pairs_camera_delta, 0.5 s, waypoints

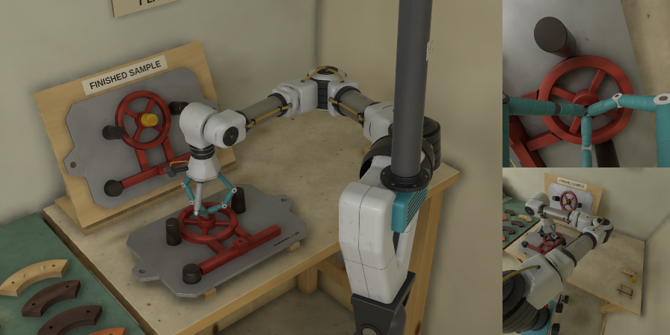R -113 135 1783, 2 83 56, 21 -55 81, 5, tips 0 -9 167, 8 5 167, -7 5 166. Base. Camera 1141, -2 -83 -55

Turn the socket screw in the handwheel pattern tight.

position x=+0 y=+0 z=+0 rotation rx=-0.5 ry=-14.0 rz=-9.3 grip=+2 thumb thumb_x=+0 thumb_y=-1 thumb_z=+0 index index_x=+1 index_y=+0 index_z=+0 middle middle_x=-1 middle_y=+0 middle_z=+0
